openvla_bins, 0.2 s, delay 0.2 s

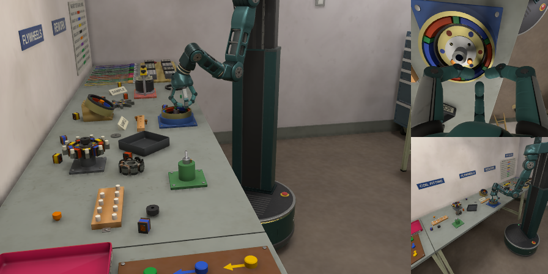R -89 -130 1729, 11 94 31, 94 0 -33, 22, tips 0 -19 136, 17 10 136, -17 10 136. Base. Camera 1321, -2 -94 -34

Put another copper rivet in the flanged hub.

93 130 126 127 107 126 40 128 128 128 128 128 128 128 128 128 128 128 128
